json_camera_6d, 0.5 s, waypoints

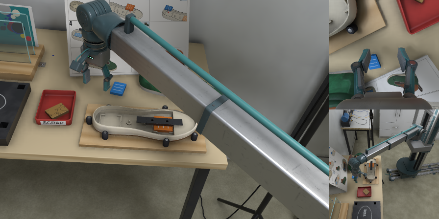R -210 -84 975, -12 71 69, -92 -34 19, 58. Camera 1509, 12 -71 -69
{"arm": {"position": [-0.210, -0.084, 0.975], "rotation": [-0.369, 0.616, -0.696, -0.921, -0.342, 0.185], "gripper": 0.058}}

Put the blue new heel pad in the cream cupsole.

{"arm": {"position": [-0.148, -0.107, 1.023], "rotation": [-0.166, 0.679, -0.715, -0.979, -0.201, 0.037], "gripper": 0.058}}
